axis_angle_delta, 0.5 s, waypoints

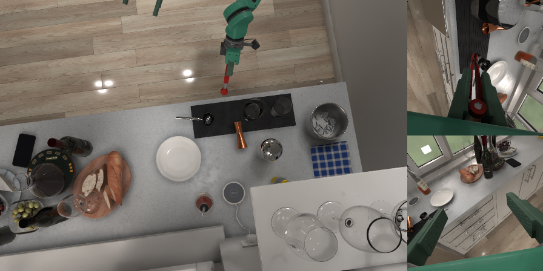R 514 -240 1259, 89 -16 -42, -18 -98 0, 104. L 643 117 1134, 53 6 -85, 84 8 53, 15. Base. Camera 1028 104 2282, -11 -3 -99, -22 98 0

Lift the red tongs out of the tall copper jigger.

right position: 0.0 0.0 0.0
left position: -2.0 3.7 -0.3; rotation: -0.95 0.30 0.05 35.2; gripper: 0.8
